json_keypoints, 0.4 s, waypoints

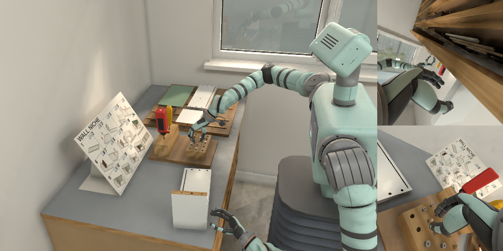R 536 -228 96, 2 1 -100, 94 33 3, 21, tips 13 23 104, 20 56 105, 5 56 105. L 387 177 52, 95 10 31, -11 99 0, 40, tips 12 -13 104, 20 -65 105, 6 -65 105. Base. Camera 268 936 912, 22 -82 -52, -97 -25 -2
{"right": {"points": [533.4, -229.5, 215.6, 517.1, -234.8, 95.1, 555.4, -221.2, 96.2], "thumb": [12.8, 22.5, 104.4], "index": [20.2, 55.6, 105.3], "middle": [5.1, 56.0, 105.4]}, "left": {"points": [273.1, 165.2, 15.6, 383.6, 206.9, 52.4, 389.9, 147.4, 52.2], "thumb": [12.5, -12.8, 104.0], "index": [20.3, -65.1, 105.2], "middle": [5.6, -65.3, 105.5]}, "base": [0.0, 0.0, 0.000]}

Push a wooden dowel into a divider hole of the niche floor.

{"right": {"points": [533.5, -229.3, 198.2, 517.5, -234.3, 77.7, 555.2, -220.9, 78.8], "thumb": [12.7, 22.8, 104.3], "index": [20.1, 55.5, 105.3], "middle": [5.1, 55.5, 105.4]}, "left": {"points": [273.3, 165.0, 15.6, 383.8, 206.7, 52.3, 390.1, 147.2, 52.2], "thumb": [12.5, -12.1, 103.9], "index": [20.4, -65.2, 105.2], "middle": [5.6, -65.4, 105.6]}, "base": [0.1, 0.0, 0.000]}
